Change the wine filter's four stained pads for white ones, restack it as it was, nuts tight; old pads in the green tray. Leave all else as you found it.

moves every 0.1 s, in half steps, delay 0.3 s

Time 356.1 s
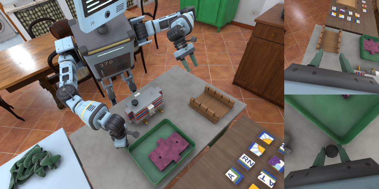C547 R448699342500600500502500400039e384636385 L552650427540577450421500438052e561616524

R543456536500442500500
R553454547500426500500e532472508
R560450551500418500500e541468514
R561450554499416502500e543472517
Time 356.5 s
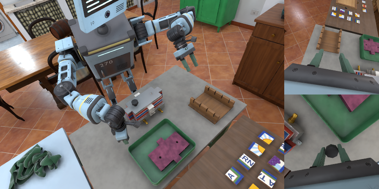C547 R453687347500600500526500404039e386630385 L552650427540577450421500438052e561616524

R559452557498414499500e543474515
R555458560500414500500
R550460559500414500500
R547468564500414500500
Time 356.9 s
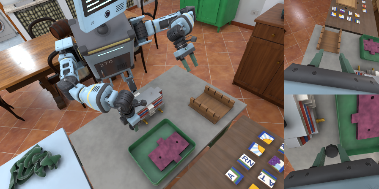C547 R466676358500600500578500437039e395624389 L552650427540577450421500438052e561616524

R542472568500412500500
R537478570500412500500e522484514
R530484573500414500500e521486511
R526488575500414500500e517492511
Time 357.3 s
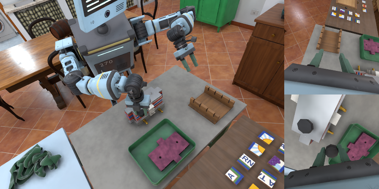C547 R476668372500600500600500498039e403621392 L552650427540577450421500438052e561616524

R524492579500412500500e517496511
R522498579500414500500e517500511
R520500578500418500500e519500512
R519498573500422500500
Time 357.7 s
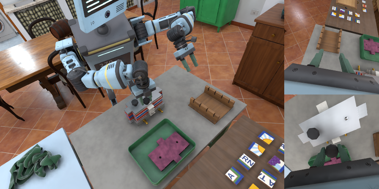C547 R483664389500600500580500560039e407619395 L552650427540577450421500438052e561616524

R515506556500436500500
R510512541500454500500
R505520522500476500500
R502526508
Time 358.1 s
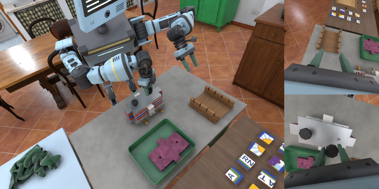C547 R487664405500600499531500595039e411619397 L552650427540577450421500438052e561616524

R500520500
R501506498500500500500
hold
hold
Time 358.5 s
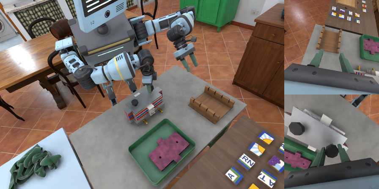C547 R488669409500600499516501599039e411622398 L552650427540577450421500438052e561616524

R498506499
R497512501
R500514500
R500510500
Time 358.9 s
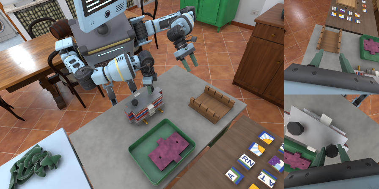C547 R488669409500600499515501599039e411622398 L552650427540577450421500438052e561616524

R500506500
hold
hold
R500506500500500500490
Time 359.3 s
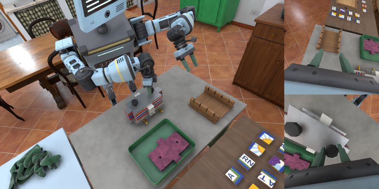C547 R488672409500600499516501599039e411624397 L552650427540577450421500438052e561616524

R500512500500502500500
R500508500500518500500
R500502500500540500500e500496500
R500500500500564500500
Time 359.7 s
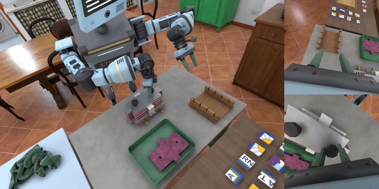C547 R488673409500600500516500599038e411624397 L552650427540577450421500438052e561616524

R500500500500582500500
R499502497500596500500e500498500
R499502497501604498500
R499502497501608498500
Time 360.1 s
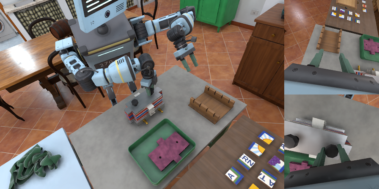C547 R488673410500600500557500582038e411624397 L552650427540577450421500438052e561616524

R499502497501608498500e497498498
R498502496501610498500
R498500496501610498500
R498500496501608498500e495498497
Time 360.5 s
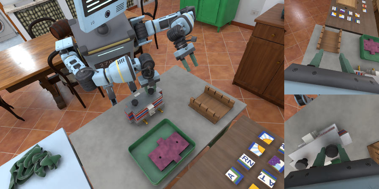C547 R488673410500600499599500517038e412624398 L552650427539577450421500438052e561616524

R497500498501608498500
R495500497501610498500
R495500497500610500500e497498498
R495502497500608500500
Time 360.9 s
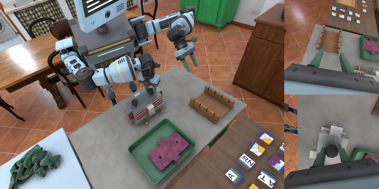C547 R488673410500600500580500439038e412623398 L552650427539577450421500438052e561616524

R494502499500608500500e497494498
R494502499499608502500
R493502500499608502500
R493502500502608501500e497496498
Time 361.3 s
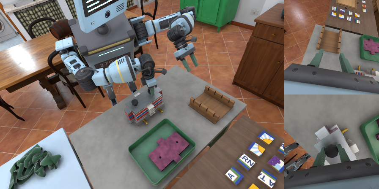C547 R488673409501600500510500400038e411623397 L552650427539577450421500438052e561616524

R493502500502608501500
R494502501502610501500
R494500501502608501500
R493500503502608501500e498498499
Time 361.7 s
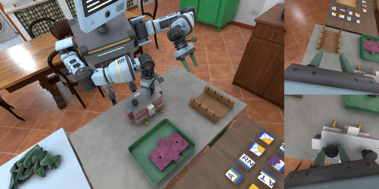C547 R488674409501600499434500425038e411622397 L552650427539577450421500438052e561616524

R495502504503608499500
R496502502503608499500e498496499
R496500502503606499500
R498502503501600498500
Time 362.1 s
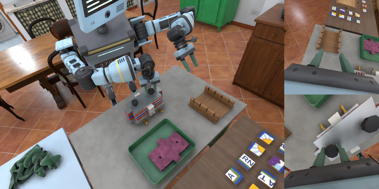C547 R488674409500600499400500497038e411622398 L552650427539577450421500438052e561616524

R498502503501590498500e497496498
R498500503501572498500
R499500502501552498500
R499500502501528498500
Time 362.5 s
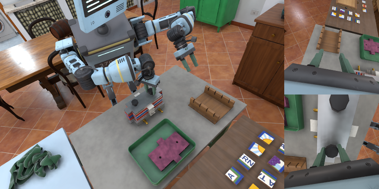C547 R488674409500600500425500566038e411621398 L552650426540577450421500438052e561616524

hold
hold
R499500502500480500514
R499500502500458500500
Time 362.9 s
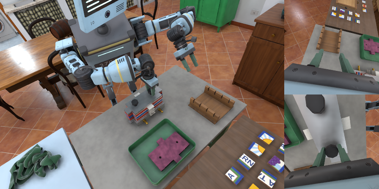C547 R488674409500600500443500582038e411621398 L552650427539577450421500438052e561616524

R500500500498436499500
R500502500498418499500e498496499
R500500500500404500500
R500500500500394500500
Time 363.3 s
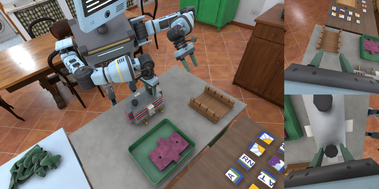C547 R487674409500600500422500563052e411622397 L552650427540577450421500438052e561616524

R500500500499390502500
R500500500499390502500e503498502
R502500501500392500500
R500500500500390500500
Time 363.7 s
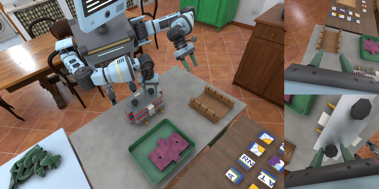C547 R487674409500600500400500491052e411622397 L552650427540577450421500438052e561616524

R500500500500390500500
R500500500500390500500e500498500
R500500500499390502500
R500500500497392501500
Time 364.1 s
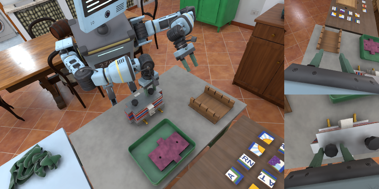C547 R488674409500600500439500421052e411623397 L552650427540577450421500438052e561616524

R500500500500390500500
R500500500500390500500e500498500
R500500500500390500500
R500500500498392499500
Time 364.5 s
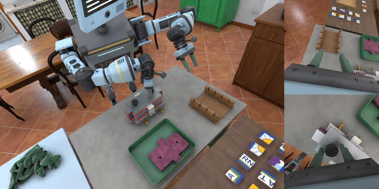C547 R488674409500600500517500401052e411624397 L552650427540577450421500438052e561616524

R500502500500392500500
R500500500499390502500e503496502
R500500500497390501500
R500498500498390499500
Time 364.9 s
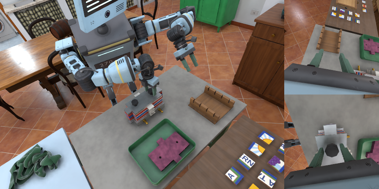C547 R488674409500600500584500446052e411624397 L552650427540577450421500438052e561616524

R500500500500392500500
R500500500500390500500e498498499
R500500500500390500500
R500500500499394502500
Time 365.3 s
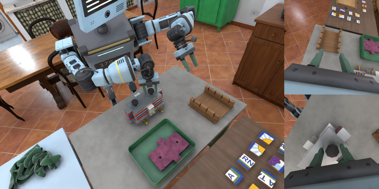C547 R488674409500600500597500525052e411624397 L552650427540577450421500438052e561616524

R500500500499400502500
R500500500500408500476e500496500
R500500500500426500500
R500500500500452500500
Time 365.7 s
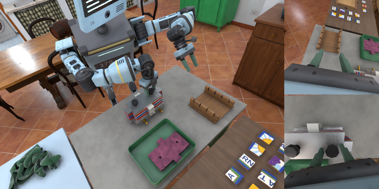C547 R488674409500600500549500587052e411625397 L552650427540577450421500438052e561616524

R500500500500492500500
R500500500500530500500
R500500500500562500500
R500500500500584500500e500496500
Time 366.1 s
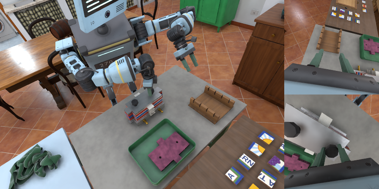C547 R488674409500600500517500599038e411624397 L552650427540577450421500438052e561616524

R500500500500596500500
R499500497501606498500
R499500497501610498500e497498498
R499500497501610498500
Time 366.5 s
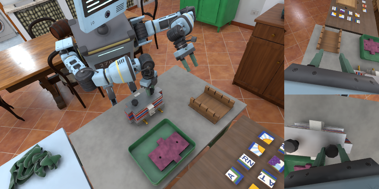C547 R488674410500600500568500573038e411624398 L552650427540577450421500438052e561616524

R499500497501610498500
R498500496501610498500e495496497
R498500496501610498500
R497500498501610498500
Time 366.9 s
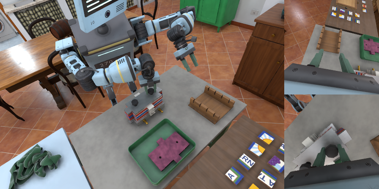C547 R488674410500600500600500500038e412624398 L552650427539577450421500438052e561616524

R497500498498610499500
R495500497500610500500e497494498
R495500497500610500500
R494500499500610500500
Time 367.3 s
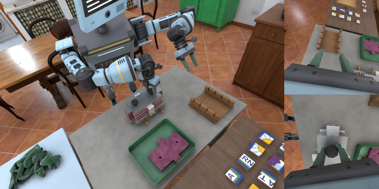C547 R488674410500600500568500426038e412624398 L552650427539577450421500438052e561616524

R494500499500610500500e495498497
R494500499500610500500
R494500501501610503500
R494500501502610501500e500494500
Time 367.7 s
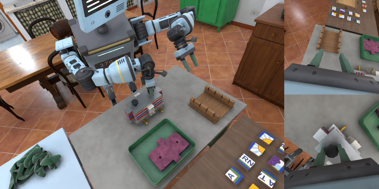C547 R488674409501600500491500400038e411623397 L552650426539577450421500438052e561616524

R494500501502610501500
R494500501502610501500
R496500502502610501500e496496500
R496500502503610499500
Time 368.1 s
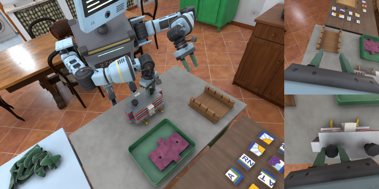C547 R488674409501600499421500439038e411622398 L552650426539577450421500438052e561616524

R496500502503608499500
R498500503501608498500e498496499
R498500503501602498500
R498500503501592498500
